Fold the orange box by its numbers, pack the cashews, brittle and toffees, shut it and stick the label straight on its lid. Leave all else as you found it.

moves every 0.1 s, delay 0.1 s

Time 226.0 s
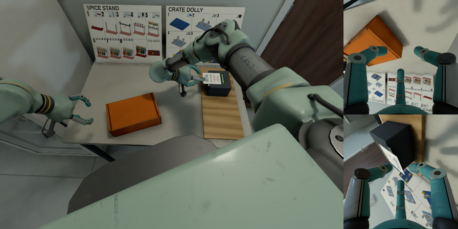C561 R537645388580550533444544571040t500472647i524514646m476514647e541571350 L413635330523592533407530480061t500538647i534480646m467481646e366575248 E477560

R518505506500501501500
R517505505
R512503503
hold
hold
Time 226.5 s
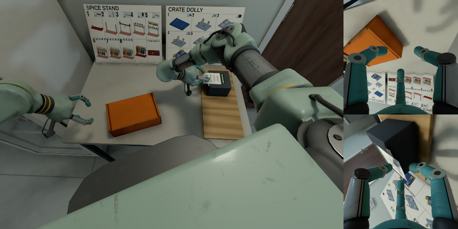C561 R543648391580550532445543571040t500472647i524514646m476514647e546573350 L413635330522592533407530480061t500538647i534480646m467481646e366575248 E477560

hold
Rt500505500i497498500m504498500
Ri496498500m505497500
R501498499t500506500i496498500m505497500
Rt500506500i496498500m505497500
Rt500505500i496497500m505497500
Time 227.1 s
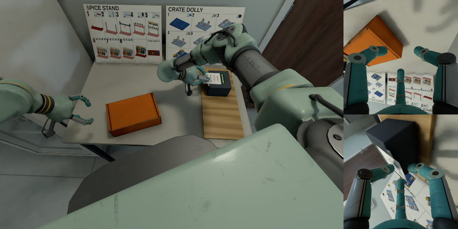C561 R544648391580550532445543571031t500477647i521512646m480512647e546573350 L413635330523592533407530480061t500538647i534480646m467481646e366575248 E477560

Rt500506500i496497500m505497500
Rt500506500i496497500m505497500
Rt500506500i496498500m505497500
Rt500506500i496498500m505497500
Rt500506500i496498500m505497500
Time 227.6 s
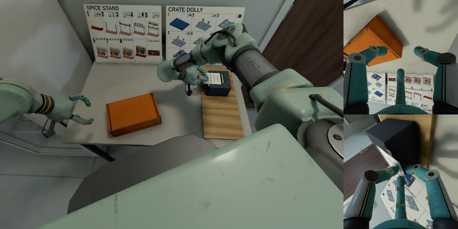C561 R544648391580550532445543571015t500487647i515509647m487508647e546573350 L413635330522592533407530480061t500538647i534480646m467481646e366575248 E477560

Rt500506500i496498500m506497500
Rt500506499i496497500m506497499
Rt500505499i495497500m506497499
Rt500505497i495497497m506497496
R501500499500500500500t500511494i488493492m513493491
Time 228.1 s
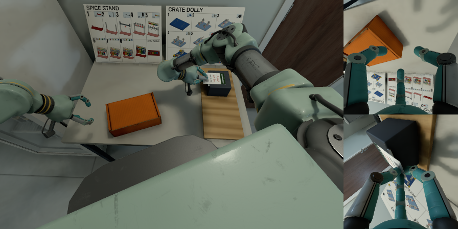C561 R544648391580550532445543571004t500492648i511506648m492504648e546573350 L413635330523592533407530480061t500538647i534480646m467481646e366575249 E477560

Rt500516490i481489486m520489485
R500499499t500517490i480488486m521489485
R498493499t500517490
R495486499
R491477499i482490487
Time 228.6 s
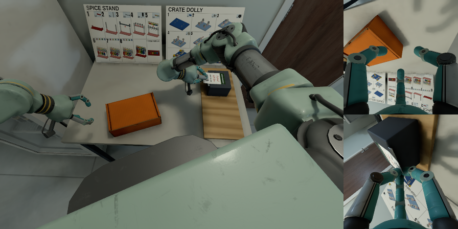C561 R544646391581549532445544571000t500494646i508504646m493502646e546572350 L413635330522592533407530480061t500538647i534480646m467481646e366575249 E477560

R485469499i483491488
R483459500t500514492i487492491m517491488
R480454500t500511494i490494494m514492491
R477459498500499500500
R473471493500497500500
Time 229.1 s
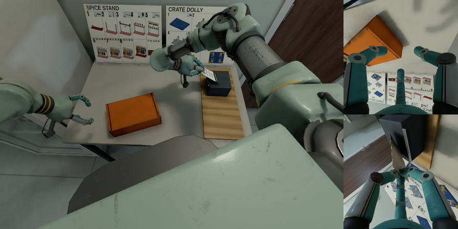C561 R537632391580550532444543571000t500494646i507504645m494503646e544562352 L413635330523592533407530480061t500538647i534480646m467481646e366575248 E477560

R467485483501489501500e481491499
R461494475501480502500
R455498466501470503500
R452500460501464503500
R451500457502459504500e489503498
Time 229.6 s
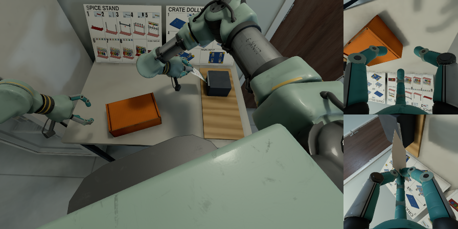C561 R520627383568551552427541555000t500494646i507504645m494503646e537554351 L413635330523592533407530480061t500538647i534480646m467481646e366575248 E477560

R452500456502458504500e491508498
R453500457501457505500
R452500458501458505500
R452501459501459504500
R452501460502461504500
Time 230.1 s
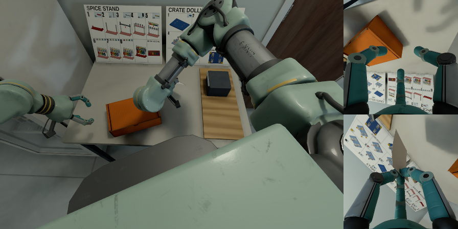C561 R497628367521553582406535501000t500494646i507504645m494503646e533556351 L413636330523592533407530480061t500538647i534480646m467481646e366575249 E477560

R452500461502461504500
R451500461501462504500t500512493i489493492m515491490
R452500461501461504500t500514492i487492491m517490488e505517499
R452500462501461504500t500515491i485491490m519489487e507517498
R452501463502461504500t500516491i484490489m520489486e510514500
